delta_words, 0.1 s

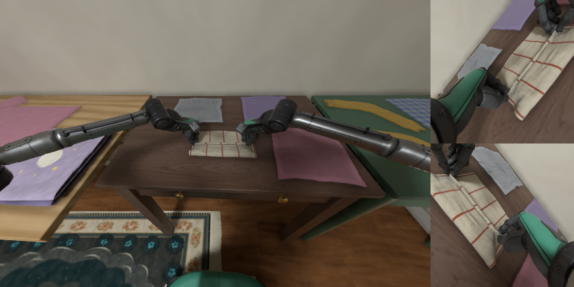R 115 406 397, 0 100 0, -31 0 95, 0, tips 17 46 122, 22 58 126, 4 55 125, -12 50 122, -28 53 109. L -101 406 417, 1 100 1, -43 2 -91, 0, tips 15 -38 125, 22 -51 126, 4 -49 126, -13 -47 122, -28 -49 109. Base. Head 3 32. Camera 1196, -2 71 70, 100 3 0

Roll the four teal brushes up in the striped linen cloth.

R right 2 down 1 near 5 tipaway 0t502519491i498484494m500493497r500500500l500500500 L left 1 down 2 near 6 tipaway 0t501486495i498510496m500505497r500500500l500500500 B500500500
